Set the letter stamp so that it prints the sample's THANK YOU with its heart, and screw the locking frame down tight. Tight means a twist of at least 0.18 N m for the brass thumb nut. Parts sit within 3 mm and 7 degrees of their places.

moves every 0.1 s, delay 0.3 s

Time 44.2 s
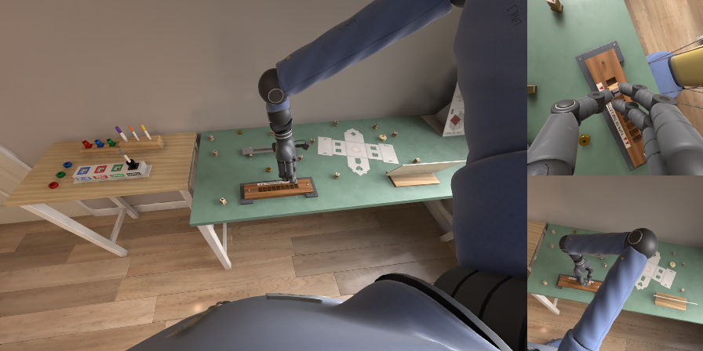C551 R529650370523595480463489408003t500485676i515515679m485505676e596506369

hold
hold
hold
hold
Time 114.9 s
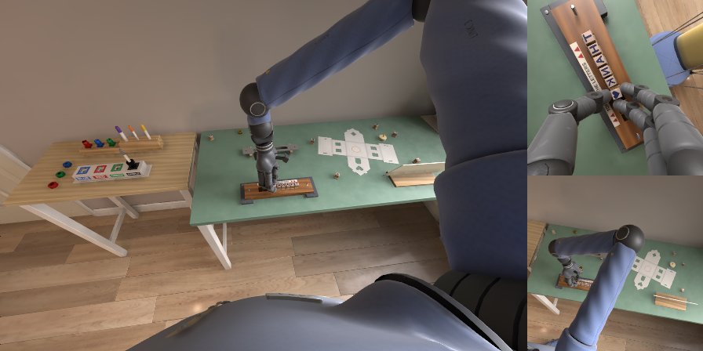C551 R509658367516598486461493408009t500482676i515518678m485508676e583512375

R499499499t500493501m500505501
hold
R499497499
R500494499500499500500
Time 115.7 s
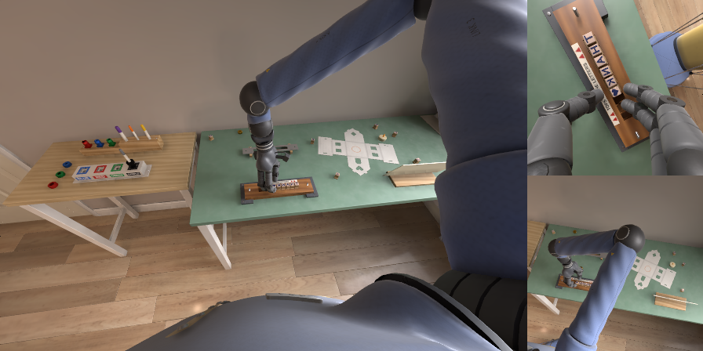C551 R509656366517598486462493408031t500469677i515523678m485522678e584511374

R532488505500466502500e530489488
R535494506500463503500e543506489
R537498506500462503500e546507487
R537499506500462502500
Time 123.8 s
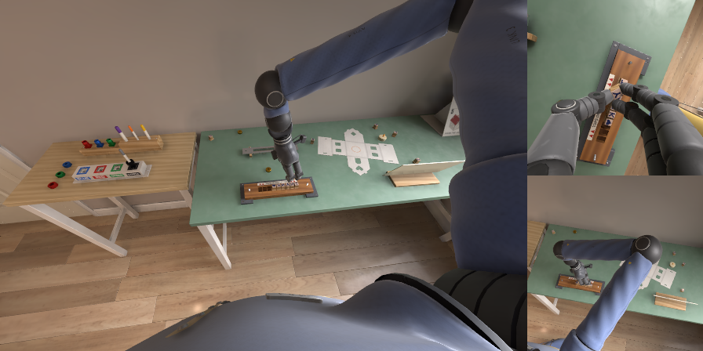C551 R524648370524597498533490406002t500486676i515516679m485505676e601516370

R467503494499532497500e473504506
R474507495499524498500e484513506
R483511497499515499500
R492513498499508500500
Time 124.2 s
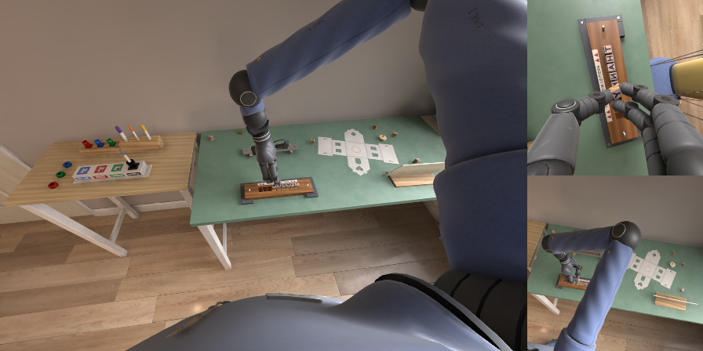C551 R509648367526595484480489403002t500486676i515516679m485505676e580508374

R497512498
R499508498
R499503499
hold
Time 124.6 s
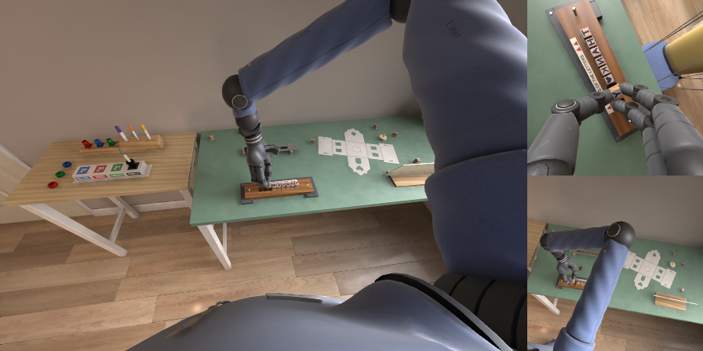C551 R503653366523595477460488409002t500486676i515516679m485505676e574513376

hold
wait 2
R500499499
R502500499501501500500
R503502499501502501500
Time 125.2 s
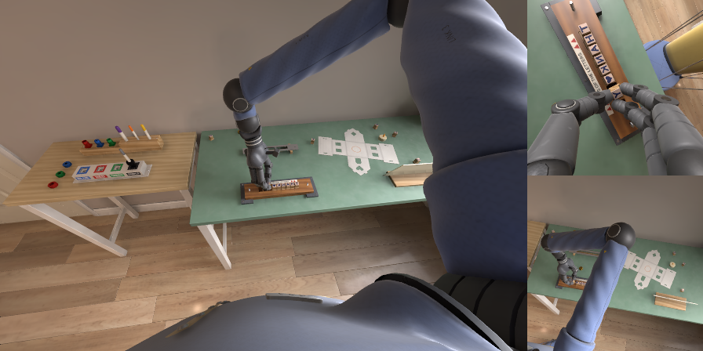C551 R502655366523595478461488409002t500486676i515516679m485505676e574515377

R503502499500502501500
R502502499
R500503499
R499502499t500505498i500490496
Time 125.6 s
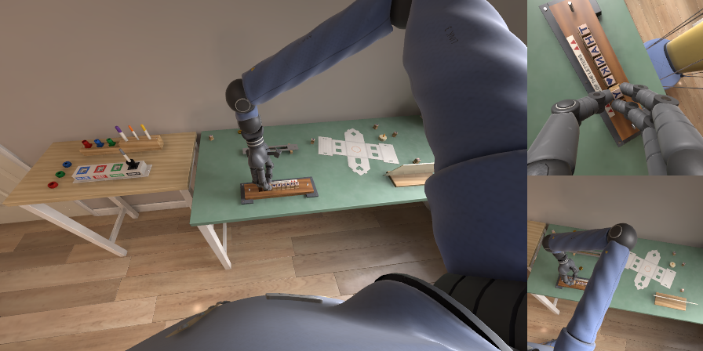C551 R504656366522595478459488410002t500486676i515516679m485505676e576516377

R499501499
R498500500
R497500501
R497499501
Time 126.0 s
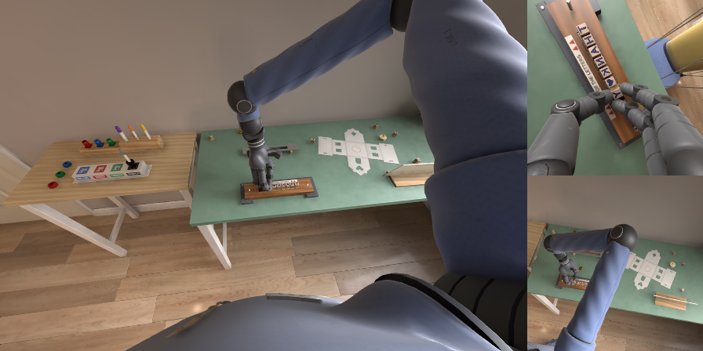C551 R504657366522595478459488410002t500486676i515516678m485505676e577517377

R498499500501500501500
R500499499503500504500
R502500498505500507500
R503500496505500509500
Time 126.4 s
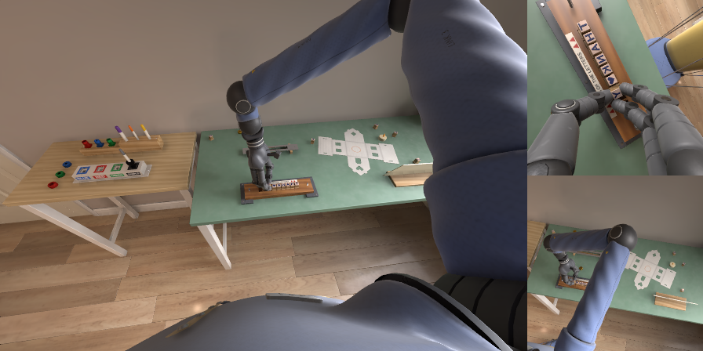C551 R503658367521595478459488410002t500486676i515516678m485505676e576517377

R503501496505500510500
R503501497506500510500e535504492
R499499499500500499500
R497498500497500495500
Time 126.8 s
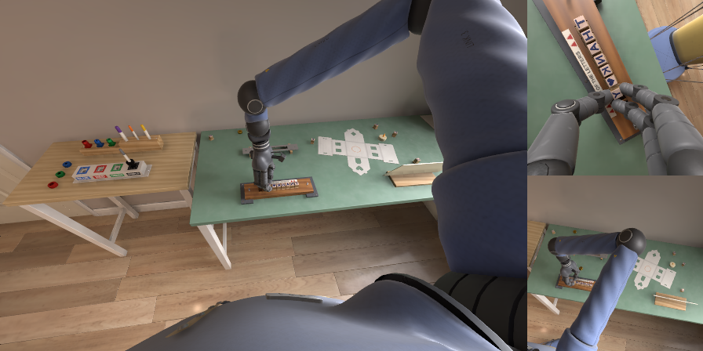C551 R504658367511598484460490409003t500486676i515516678m485505676e586518376

R496499500
hold
hold
hold
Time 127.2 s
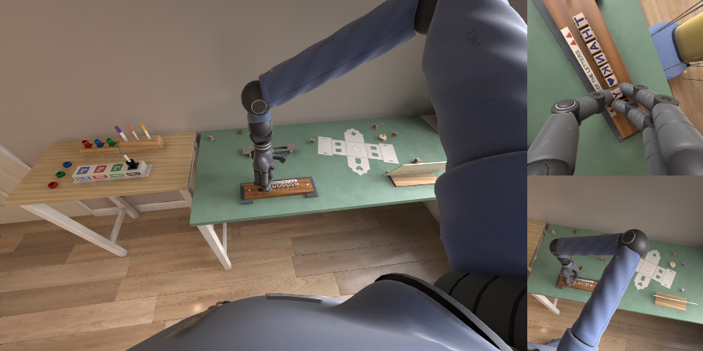C551 R504658367510598485460490409002t500486676i515516678m485505676e588518375

R499497499
R498495499
R499494499
R499494499
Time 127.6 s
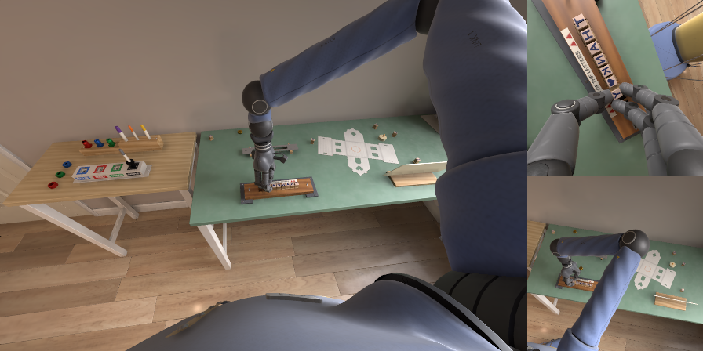C551 R504658367509598485460490409002t500486676i515516678m485505676e589518375

R499494499
R499495499
hold
hold
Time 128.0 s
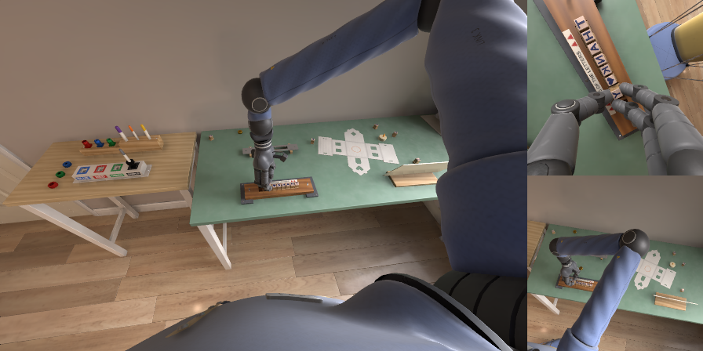C551 R504656366509598485460490409002t500486676i515516678m485505676e589517375

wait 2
R500498499
hold
R500499499
hold
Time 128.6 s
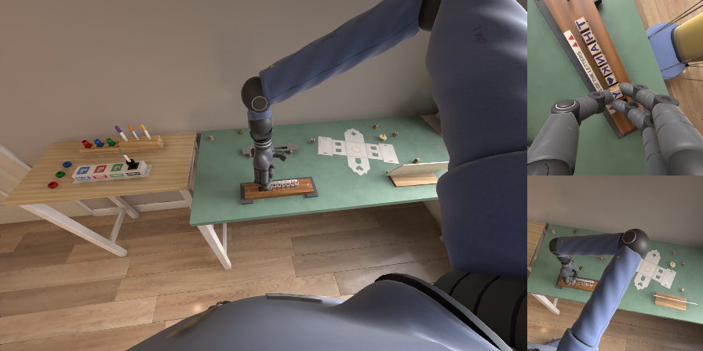C551 R504655366509598485460490409002t500486676i515516678m485505676e589516374

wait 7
R499499499499500499500
R498500499498499497500
R498500499497499495500
R497500499497499493500
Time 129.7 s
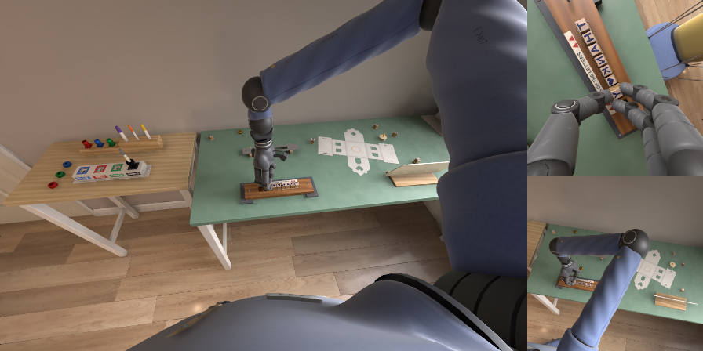C551 R504655366510598485460490409002t500486676i515516678m485505676e589516374

R498501499498499494500
R499502498
R500502499
R500502499
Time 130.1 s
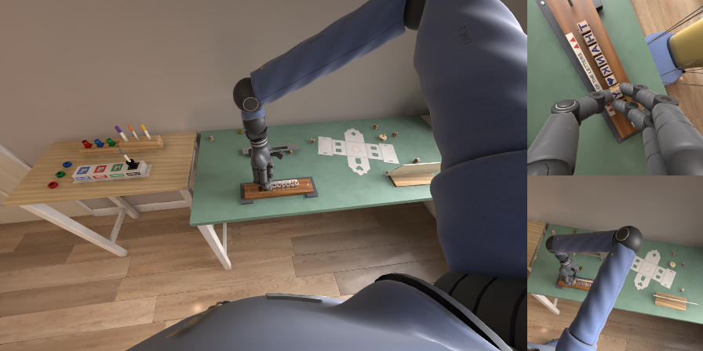C551 R504656366517597481460489409002t500486676i515516678m485505676e582516376

R499502499
R497500500
R496499501
R497499501
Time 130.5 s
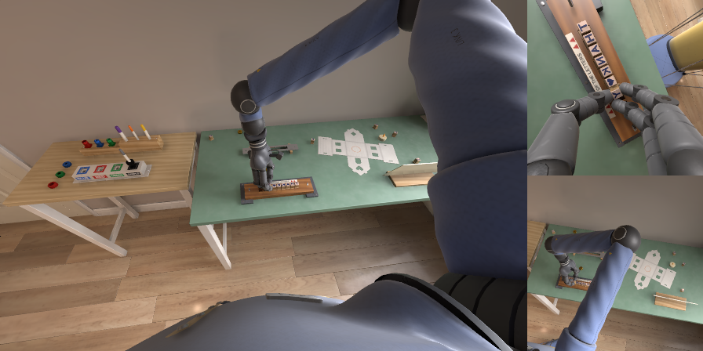C551 R504657366519596481461489409002t500486676i515516678m485505676e580517377

R498499500501500502500
R500500498503500505500
R503500497505500508500
R504500497505501509500
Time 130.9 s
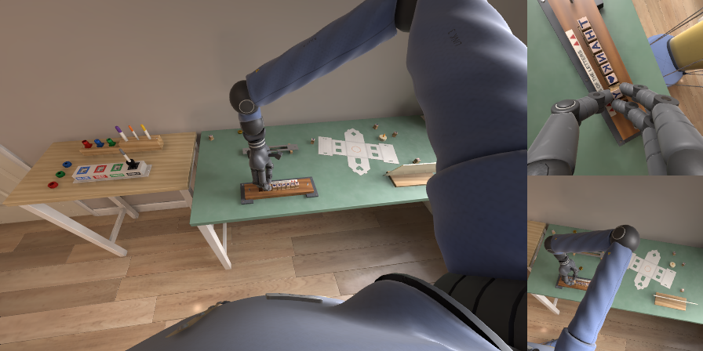C551 R503657367518596481461489409002t500486676i515516678m485505676e579517377

R503501497505501510500
R503501496505500509500
R502500496505500508500
R497499500498500497500
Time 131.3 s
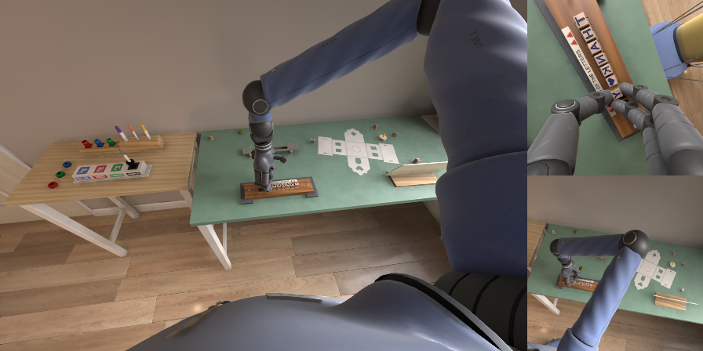C551 R504658367507599487461491408002t500486676i515516678m485505676e590518375

hold
hold
hold
hold
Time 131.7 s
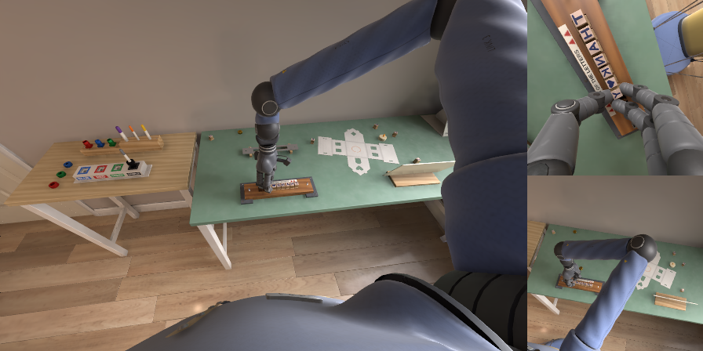C551 R503658367503599489462491408002t500486676i515516678m485505676e596520374

hold
Rt500502499i500495498
Rt500499500i500499500
Rt500498500i500501500m500502500
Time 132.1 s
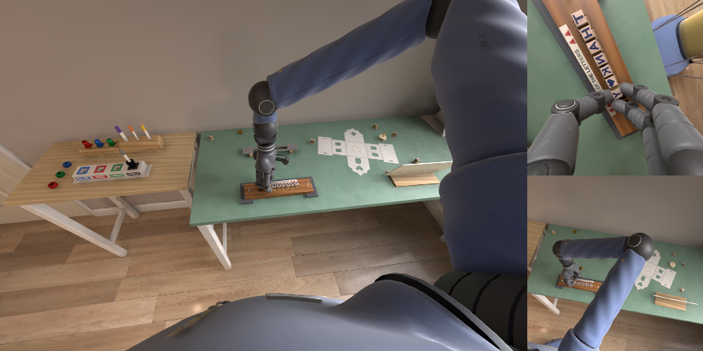C551 R504658366504599488462491408002t500486676i515516678m485505676e594519374

Rt500497500i500503500m500503500
Rt500496500i500504499m500505500
Rt500492500i500507499m500512501
Rt500490501m500513502
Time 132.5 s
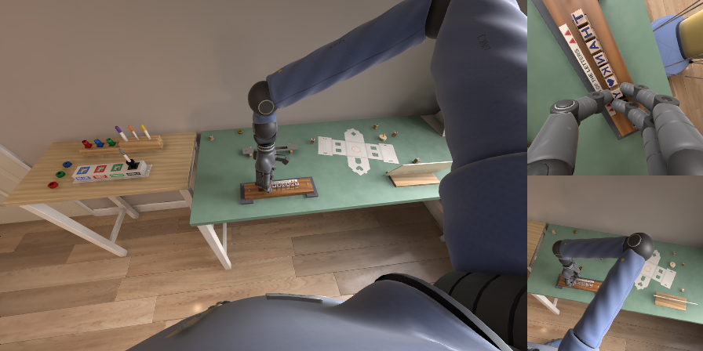C551 R504658366504599488462491408005t500484676i515517679m485506676e594519374

Rt500490501i500502500m500511502
Rt500492501
Rt500493502m500503501
R499498499
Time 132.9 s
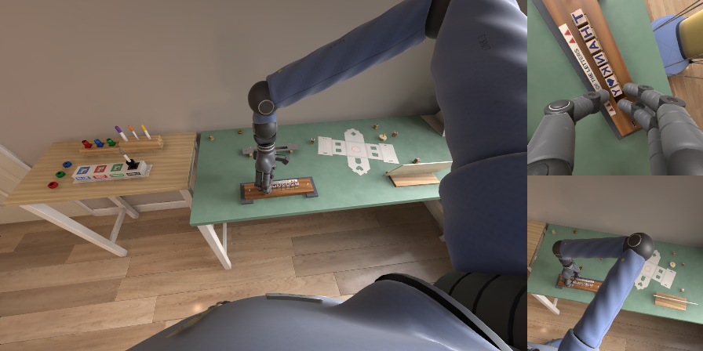C551 R504658366504599488462491408021t500478675i515524678m485517677e594519374

R499496500m500501500
R497491502500501500500m500501500
R493484506500502500500t500504500
R484481516501504500500t500505499
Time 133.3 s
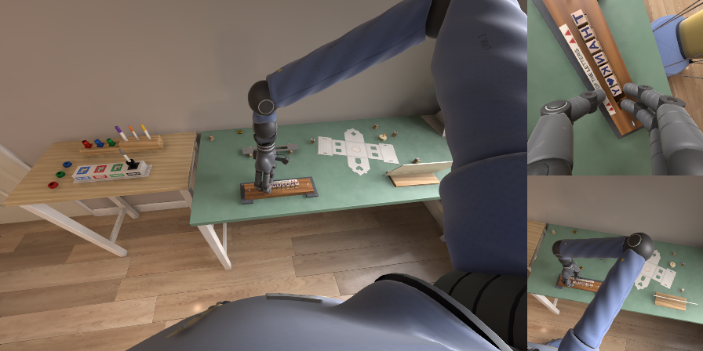C551 R504658367504599488462491408028t500471677i515523678m485521678e594519374

R473483528501507500500t500505499e480492503
R464487538501510500500e471496506
R459493544501512500500e467503508
R457498547502512500500e464509509
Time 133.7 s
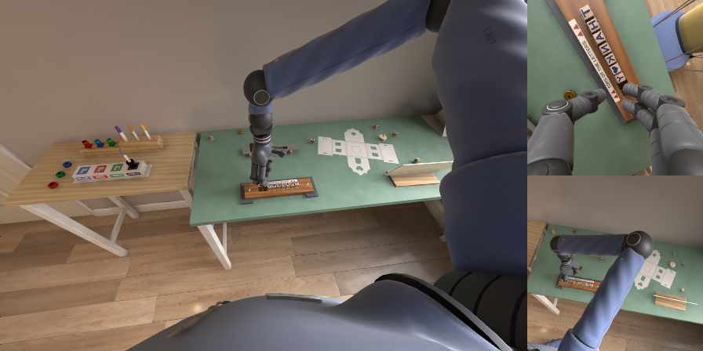C551 R499651372503599489457491410026t500474677i515523678m485522678e593516374

R457499547502512501500e462512509
R457499546502512501500e460512508
R458499546503512500500e457511506
R457500546503513500500e453514505
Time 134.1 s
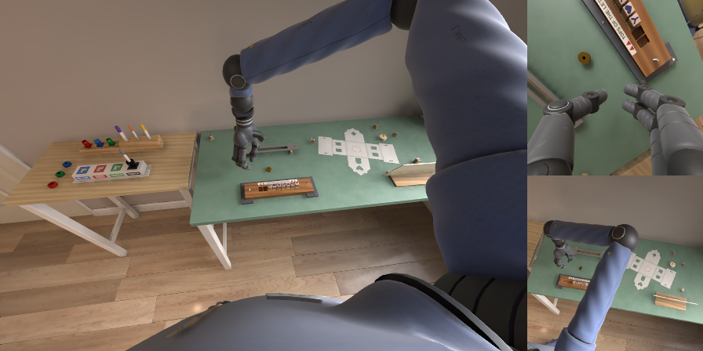C551 R481649392501599489442492419025t500475676i515523678m485522678e578516377

R457500547503513500500e453514503
R457500547503512500500
R457500547503512500500
R458503546503512500500
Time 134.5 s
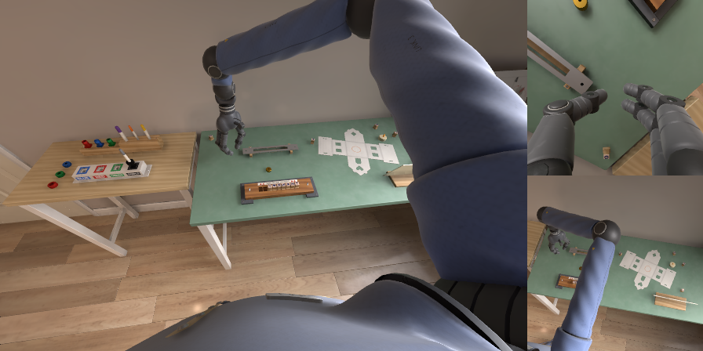C551 R463649413499600491428493431025t500476676i515523678m485522678e559521379

R459506545504512500500
R461508541504511500500
R467509536503509500500
R475509527503507500500
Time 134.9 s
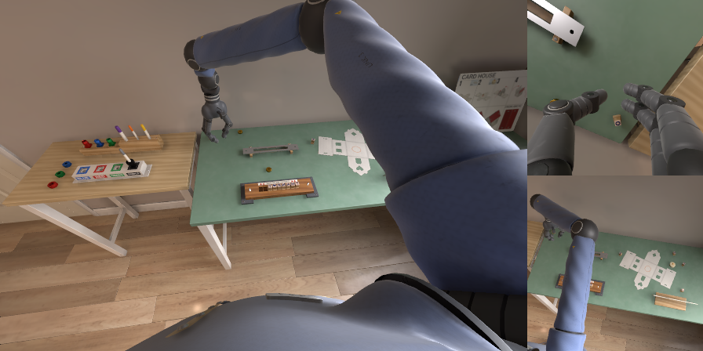C551 R444650434498600493416494446025t500476676i515523678m485522678e535528378

R484506516503505500500
R493502507
R499500502
hold
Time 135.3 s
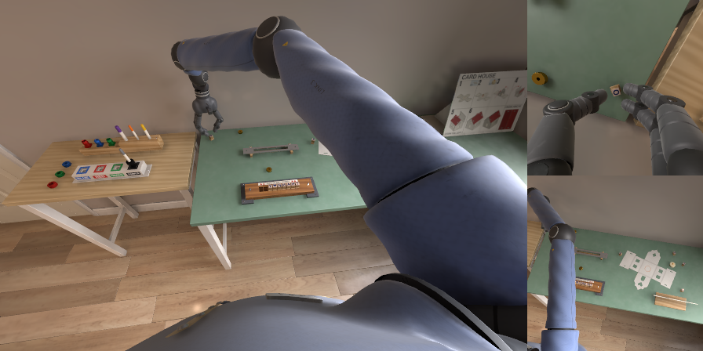C551 R432654448497600495410495457025t500476676i515523678m485522678e509540373

hold
hold
hold
hold
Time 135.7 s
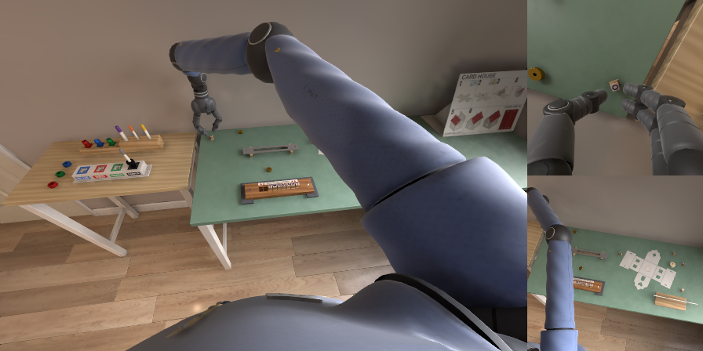C551 R430654450497600497410496458025t500476676i515523678m485522678e505542372

hold
R501499498
hold
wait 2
R500502498500501500500
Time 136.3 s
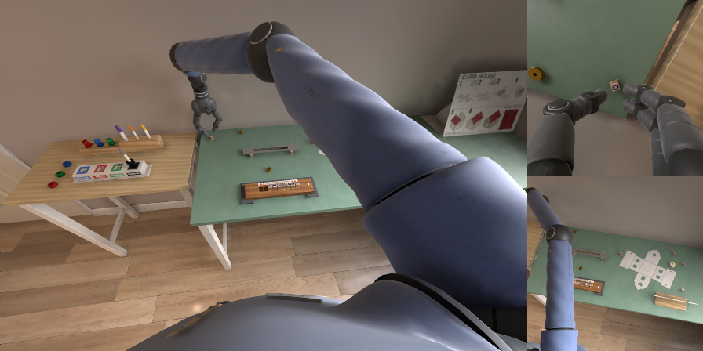C551 R431654450497600497410496458025t500476676i515523678m485522678e506542372

R500506498
R500510498500501500500
R500512498
R500511498e492510497
R501509498
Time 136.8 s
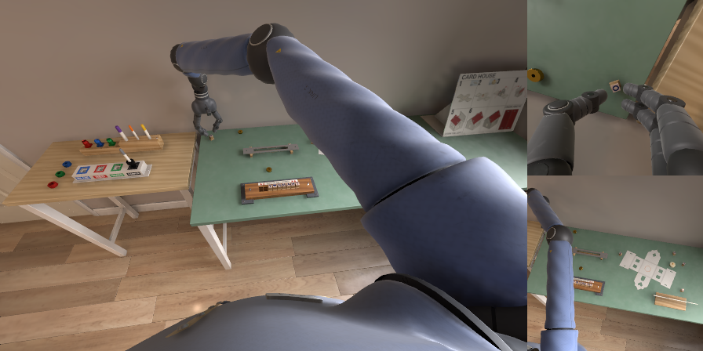C551 R431656450497600497409496458025t500476676i515523678m485522678e506543372

R501505498
R500502499
R500501499
hold
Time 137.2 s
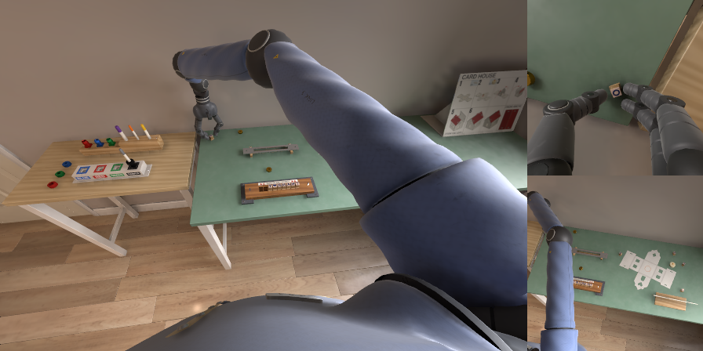C551 R431661450497600497409496459025t500476676i515523678m485522678e505545372

hold
Rt500505500i500496500m500495500
hold
Rt500505500i500496500m500495500
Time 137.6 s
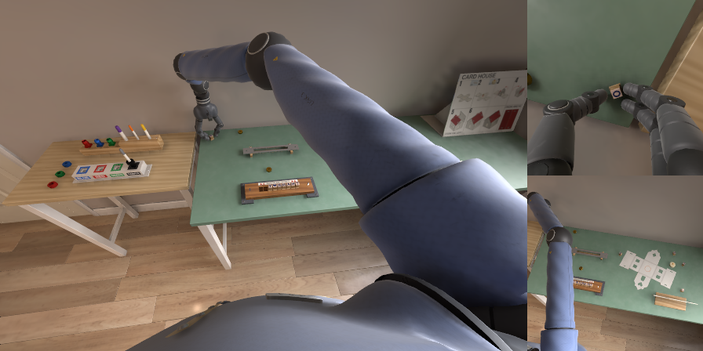C551 R431662450497600497409496459025t500476676i515523678m485522678e505546372

Rt500505500i500496500m500495500
Rt500505500i500496500m500495500
Rt500505500i500496500m500495500
Rt500499500i500499500m500495500
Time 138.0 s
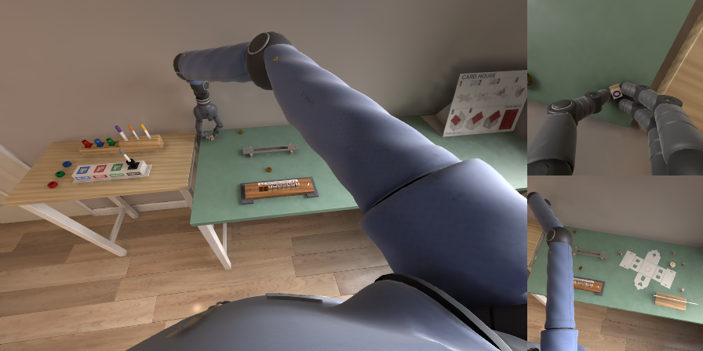C551 R431662450497600497409496459015t500481676i515519678m485517678e505546372

Rt500499500i500501500m500495500
Rm500495500
Rt500503499i500498499m500499499
Rt500506498i500495499m500499499
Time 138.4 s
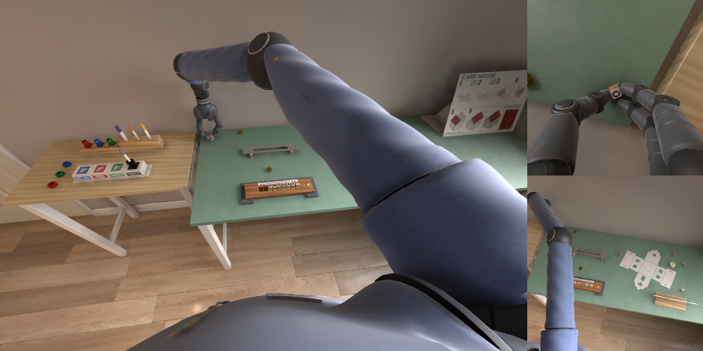C551 R431662450497600497409496459009t500483677i515517678m485511678e505546372

Rt500508497i500493498m500497498
Rt500507497i500493498
hold
Ri500492497
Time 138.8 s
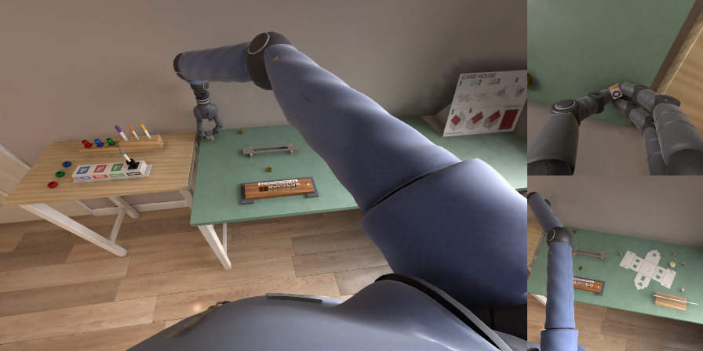C551 R431662450497600497409496459005t500485676i515517678m485508677e505546372

Rt500505498
hold
R500497498
R500495498
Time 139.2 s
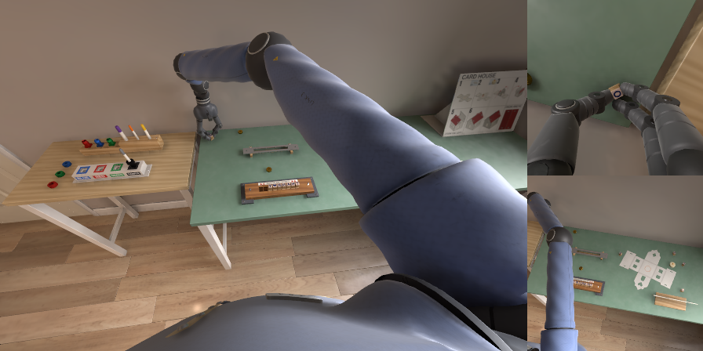C551 R431662450497600497409496459003t500486675i515517678m485506676e505546372

R503490495
R507482490499498500500
R515477480498495500500
R526477468496492499500
